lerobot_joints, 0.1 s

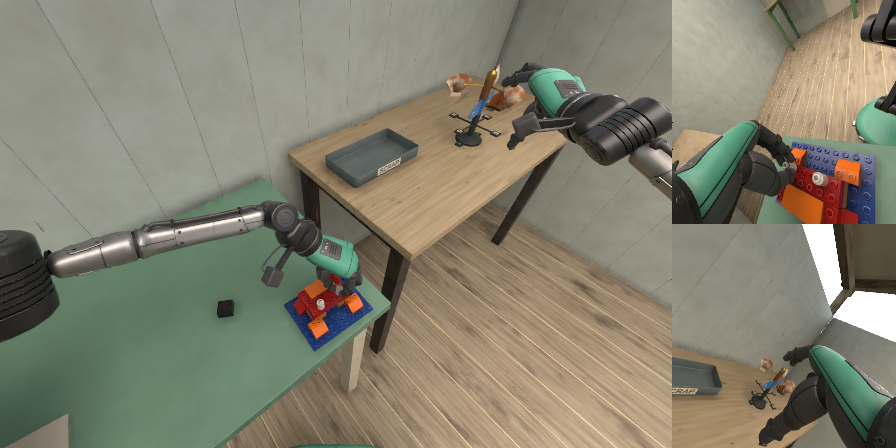R joints 34 58 -24 106 20 -38 44, 639 -330 363, 66 0 -75, 75 0 66, 96, tips 15 -12 123, 24 106 124, 7 106 125, -10 40 66, -22 39 60. L joints 67 32 -89 86 99 -48 -59, 435 -7 79, 5 -3 -100, 17 99 -2, 7, tips 16 -34 124, 24 -54 125, 6 -57 126, -10 -43 56, -22 -42 51. Torso joints 305. Base. Head 0 43. Camera 111 0 620, 68 0 -73, 0 -100 0
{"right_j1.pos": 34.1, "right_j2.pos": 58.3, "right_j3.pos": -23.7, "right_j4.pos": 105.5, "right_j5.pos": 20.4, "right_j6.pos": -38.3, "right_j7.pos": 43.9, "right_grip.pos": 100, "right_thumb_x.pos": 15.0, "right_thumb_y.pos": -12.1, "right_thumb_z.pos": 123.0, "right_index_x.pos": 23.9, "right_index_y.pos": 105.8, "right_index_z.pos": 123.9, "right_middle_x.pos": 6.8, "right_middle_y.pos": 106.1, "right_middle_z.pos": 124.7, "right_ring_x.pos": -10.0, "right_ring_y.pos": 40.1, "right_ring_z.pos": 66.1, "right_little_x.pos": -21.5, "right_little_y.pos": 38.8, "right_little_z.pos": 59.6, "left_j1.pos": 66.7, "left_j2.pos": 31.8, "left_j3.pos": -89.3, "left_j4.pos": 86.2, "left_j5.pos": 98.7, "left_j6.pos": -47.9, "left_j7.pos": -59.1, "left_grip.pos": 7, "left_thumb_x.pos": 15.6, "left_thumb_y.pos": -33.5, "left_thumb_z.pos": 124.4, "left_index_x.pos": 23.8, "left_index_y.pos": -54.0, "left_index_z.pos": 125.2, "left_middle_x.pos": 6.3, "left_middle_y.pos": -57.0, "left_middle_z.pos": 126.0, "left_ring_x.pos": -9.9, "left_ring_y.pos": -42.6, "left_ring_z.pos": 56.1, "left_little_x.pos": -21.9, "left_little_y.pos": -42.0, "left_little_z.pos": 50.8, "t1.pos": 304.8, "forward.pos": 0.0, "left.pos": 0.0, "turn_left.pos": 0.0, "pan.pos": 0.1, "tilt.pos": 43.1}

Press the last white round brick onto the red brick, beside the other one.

{"right_j1.pos": 34.1, "right_j2.pos": 58.3, "right_j3.pos": -23.7, "right_j4.pos": 105.5, "right_j5.pos": 20.4, "right_j6.pos": -38.3, "right_j7.pos": 43.9, "right_grip.pos": 100, "right_thumb_x.pos": 15.4, "right_thumb_y.pos": -12.3, "right_thumb_z.pos": 122.7, "right_index_x.pos": 24.3, "right_index_y.pos": 106.1, "right_index_z.pos": 123.9, "right_middle_x.pos": 6.8, "right_middle_y.pos": 105.9, "right_middle_z.pos": 124.8, "right_ring_x.pos": -10.1, "right_ring_y.pos": 40.2, "right_ring_z.pos": 65.4, "right_little_x.pos": -20.8, "right_little_y.pos": 39.0, "right_little_z.pos": 59.1, "left_j1.pos": 66.3, "left_j2.pos": 31.6, "left_j3.pos": -89.4, "left_j4.pos": 85.8, "left_j5.pos": 98.3, "left_j6.pos": -47.5, "left_j7.pos": -59.3, "left_grip.pos": 0, "left_thumb_x.pos": 15.6, "left_thumb_y.pos": -43.7, "left_thumb_z.pos": 121.4, "left_index_x.pos": 22.8, "left_index_y.pos": -50.4, "left_index_z.pos": 123.9, "left_middle_x.pos": 5.9, "left_middle_y.pos": -49.8, "left_middle_z.pos": 122.9, "left_ring_x.pos": -10.1, "left_ring_y.pos": -42.8, "left_ring_z.pos": 56.0, "left_little_x.pos": -21.5, "left_little_y.pos": -42.0, "left_little_z.pos": 50.7, "t1.pos": 304.8, "forward.pos": -0.1, "left.pos": 0.1, "turn_left.pos": 0.0, "pan.pos": 0.0, "tilt.pos": 42.9}
